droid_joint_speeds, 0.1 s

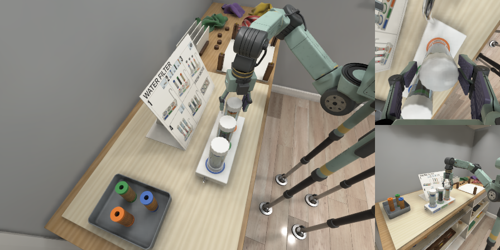R joints 17 115 -70 107 -60 100 144, 530 292 179, 0 0 -100, -73 -68 0, 72. Torso joints 613. Base. Camera 361 744 685, 39 -44 -81, -77 -64 -2

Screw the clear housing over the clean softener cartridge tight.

[0.02, 0.20, 0.25, -0.25, 0.24, 0.24, -0.14, 0.07, -0.001, 0.000, 0.000, 0.00]
